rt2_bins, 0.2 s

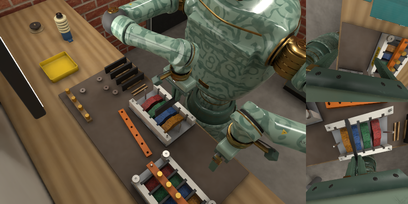R 360 20 950, 0 -1 -100, -1 -100 1, 7. L 404 283 955, 0 0 -100, 100 -1 0, 110. Base. Camera 737 325 1597, -37 -43 -82, -76 65 1

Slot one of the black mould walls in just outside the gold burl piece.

0 129 155 122 128 128 128 255 128 128 128 128 128 128 0 128 128 128
